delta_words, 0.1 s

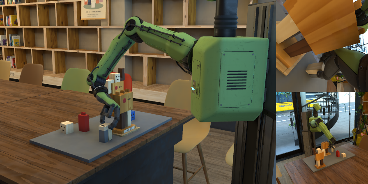R -125 393 1168, -18 86 -47, 85 -10 -52, 25, tips 15 25 124, 24 65 126, 6 66 125, -10 40 59. Base. Camera 470, 0 21 98, 100 0 0

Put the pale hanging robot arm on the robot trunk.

R up 14 tipaway 0 close 15t501514497i499491498m500493498r500501497 B500500500
